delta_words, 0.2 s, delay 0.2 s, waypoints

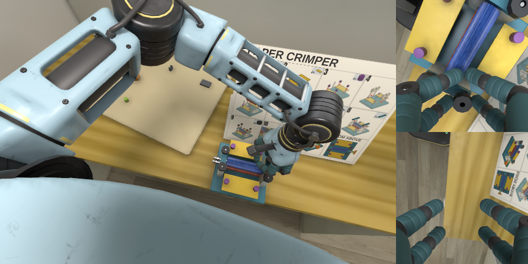R 410 292 79, 0 100 0, 9 0 100, 40, tips 19 -28 131, 19 28 131, -19 28 131, -19 -28 132. L 179 495 164, -9 100 -1, -24 -1 97, 1, tips 19 11 128, 19 -6 126, -19 -17 130, -19 18 131. Base. Head 19 63. Camera 597, 0 89 45, 100 0 0

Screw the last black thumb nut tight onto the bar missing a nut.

R right 0 close 1i500500500m500500500r500500500 L down 6 tipright 1 close 1t500500500i500500499m500511496r500487496 B501500500
